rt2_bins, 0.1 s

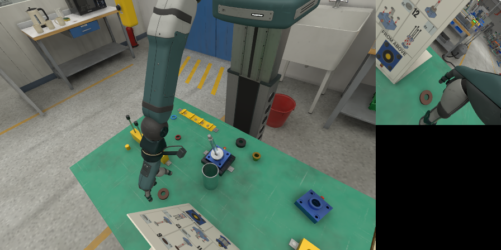R 674 112 69, -19 0 -98, 97 11 -19, 64, tips 15 -7 124, 15 99 125, 6 43 74. Base. Camera 751 415 645, -43 -54 -72, -70 70 -11

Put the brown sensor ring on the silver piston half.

0 128 127 126 134 125 115 132 128 129 126 128 125 125 128 128 128 128 128 128
